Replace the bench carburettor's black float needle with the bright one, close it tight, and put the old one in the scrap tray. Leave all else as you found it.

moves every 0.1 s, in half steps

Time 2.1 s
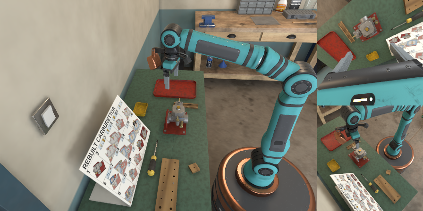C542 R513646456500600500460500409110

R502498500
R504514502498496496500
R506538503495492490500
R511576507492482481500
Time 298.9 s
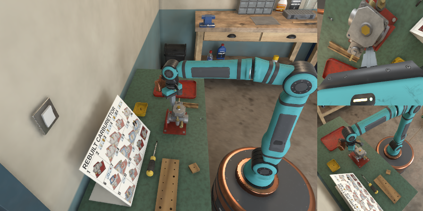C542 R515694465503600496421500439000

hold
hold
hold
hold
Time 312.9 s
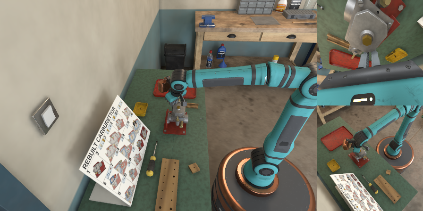C542 R515694465488595530419508442009

R500498500509500507500
R500498500509500507500
R500498500509500507500
R502500496507500505497
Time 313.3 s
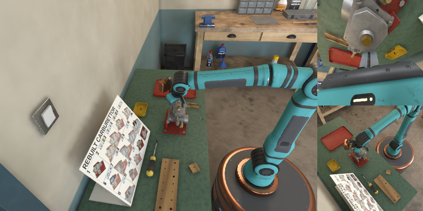C542 R515694465484592535419508442004

hold
hold
hold
hold
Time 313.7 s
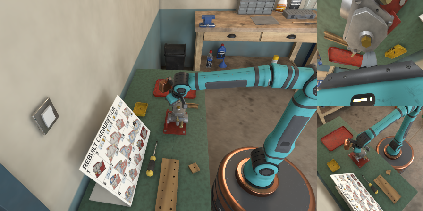C542 R515694465483592536419508442000

R504500496
R502498498500500500500
hold
hold
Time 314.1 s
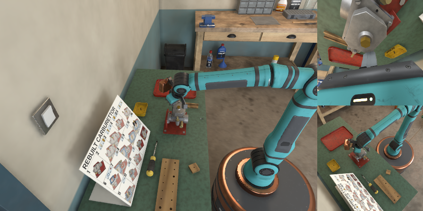C542 R515694465483591537419508442000

hold
hold
hold
hold
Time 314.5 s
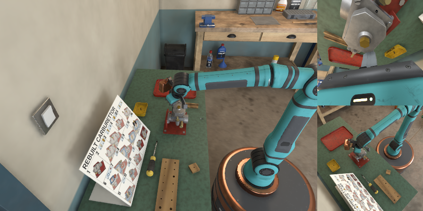C542 R514694465483592537419508442000

hold
hold
hold
hold
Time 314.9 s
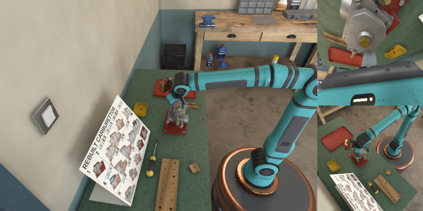C542 R514694465483592537419508442000

hold
hold
hold
hold
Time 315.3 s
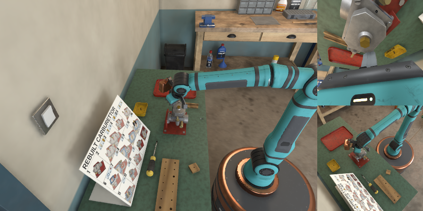C542 R514694465483592537419508442000

hold
hold
hold
R500498502
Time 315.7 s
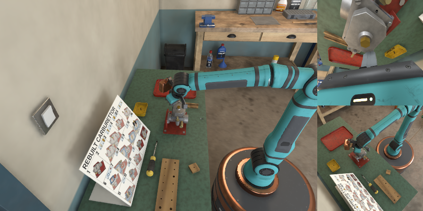C542 R515694465483592537419508442000

R498494504
R496486504
R496476504498500502500
R496464500495496509500
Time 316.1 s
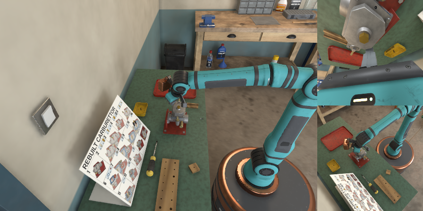C542 R514692466483592536419508442000

R496456496489490513513
R505456491480478504500
R517464488475462489500
R525472485471438473500
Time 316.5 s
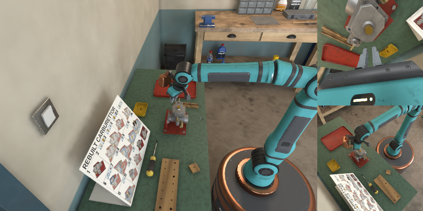C542 R515685465479595522429501430013

R529474485472416467500
R525478489481396470500
R518488496490382479500
R508496501497376488500
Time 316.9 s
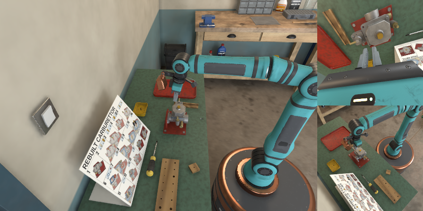C542 R518682463488599502483500401013

R504502504499372492500
R502502504501372494500
R500502504502368496500
R498502504504366496500
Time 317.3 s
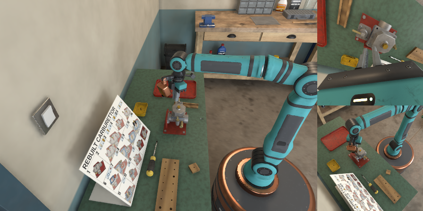C542 R518683464493600495558500418013

R496502504504364496500
R498502502506362495500
R496502500506360497500
R496502498508360499500
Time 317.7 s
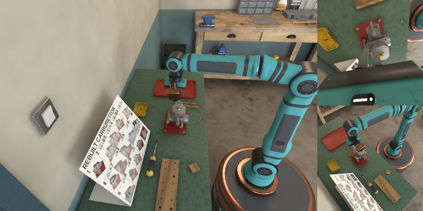C542 R518683464499600495597500477013

R496502498506364501500
R496502496506380501500
R498500496504408502500
R500500498504440502500
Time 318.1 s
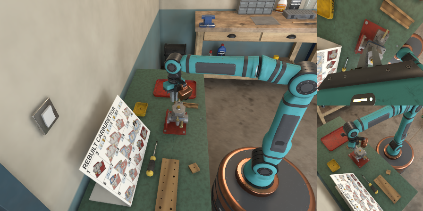C542 R516684464500600499585500553013

R502498498502470500500
R502498500500488500500
hold
hold
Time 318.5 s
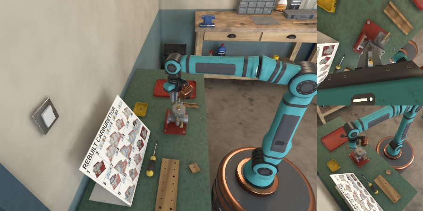C542 R516684464500600499579500561013

hold
hold
hold
hold
